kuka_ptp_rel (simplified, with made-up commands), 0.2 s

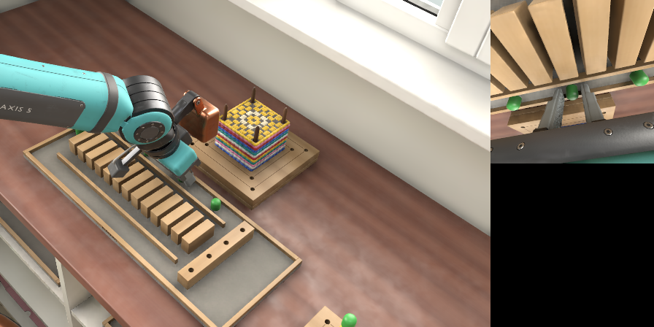R joints 27 -9 126 12 40 -26, 566 -229 825, 41 -7 -91, 15 99 0, 27. Camera -34 -667 1593, 64 33 -70, 55 -83 11

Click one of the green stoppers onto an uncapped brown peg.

PTP_REL {A1 -0.03, A2 -0.09, A3 0.17, A4 0.17, A5 -0.25, A6 -0.10}
GRIP(0.2)
